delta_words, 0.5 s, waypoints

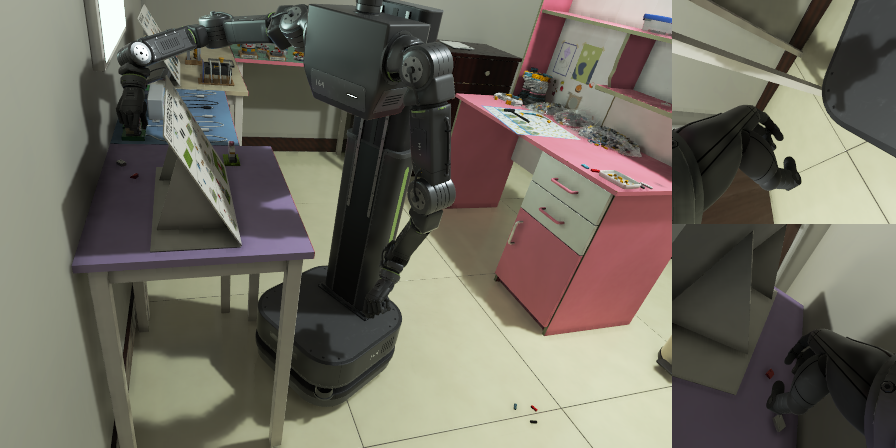R -463 490 1178, 11 99 3, 6 2 -100, 16, tips 14 20 90, 14 59 91, 6 37 62, -9 34 55, -18 33 50. L 256 935 1042, 29 90 -31, 84 -8 53, 16, tips 14 -20 91, 14 -60 92, 6 -37 62, -8 -34 55, -18 -33 50. Base. Camera 1361, 7 51 86, 99 -13 0

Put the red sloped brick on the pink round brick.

R left 10 down 89 near 54 tipnear 2 cw 14 tipright 9 open 1t500499500i500500500m500500500r500500500l500500500 L right 0 open 1t500500500i500500500m500500499r500500500l500500500 B500500500
